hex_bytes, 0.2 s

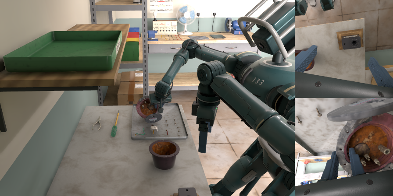R 57 616 1336, -6 75 66, -98 7 -17, 23. L 174 434 704, 0 100 1, -34 1 -94, 110. Base. Camera 703, 0 39 92, 100 1 0

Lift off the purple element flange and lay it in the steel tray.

819802820800800800FFF80080080080080080000D800800800
